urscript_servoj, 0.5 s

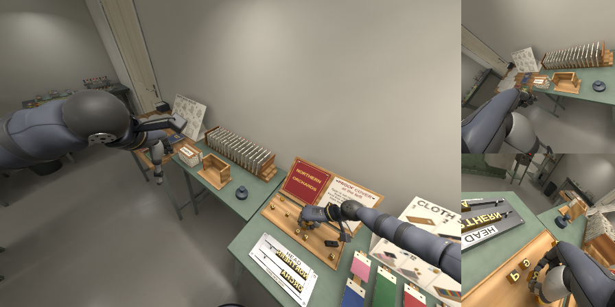R joints 14 67 -45 87 107 -40 -70, 423 -376 908, 0 0 -100, 52 85 0, 6, tips 15 31 124, 16 61 125, 7 44 68, -10 40 60, -21 40 54. L joints 99 47 -74 129 72 -97 77, 458 144 1320, 0 0 -100, -100 0 0, 96, tips 15 12 123, 21 -106 124, 4 -106 125, -13 -107 122, -28 -104 102. Torso joints 895. Base. Camera 135 -8 1616, 76 -7 -65, -10 -100 0
servoj([0.2455, 1.1681, -0.7891, 1.5117, 1.8598, -0.6983, -1.2301]) # right
rq_move(238) # right
set_thumb([0.015, 0.031, 0.124]) # right
set_index([0.016, 0.061, 0.125]) # right
set_middle([0.007, 0.044, 0.068]) # right
set_ring([-0.010, 0.040, 0.060]) # right
set_little([-0.021, 0.040, 0.054]) # right
servoj([1.7202, 0.8289, -1.2919, 2.2437, 1.2523, -1.6973, 1.3479]) # left
rq_move(0) # left
set_thumb([0.015, 0.012, 0.123]) # left
set_index([0.021, -0.106, 0.124]) # left
set_middle([0.004, -0.106, 0.125]) # left
set_ring([-0.013, -0.107, 0.122]) # left
set_little([-0.028, -0.104, 0.102]) # left
set_torso([0.895])
set_base([0.000, 0.000, 0.0000])

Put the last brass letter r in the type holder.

servoj([0.1829, 1.3100, -0.8863, 1.8066, 1.3758, -0.3767, -0.4177]) # right
rq_move(255) # right
set_thumb([0.016, 0.044, 0.120]) # right
set_index([0.017, 0.050, 0.121]) # right
set_middle([0.007, 0.045, 0.064]) # right
set_ring([-0.010, 0.042, 0.056]) # right
set_little([-0.021, 0.041, 0.051]) # right
servoj([1.7198, 0.8285, -1.2923, 2.2425, 1.2517, -1.6968, 1.3472]) # left
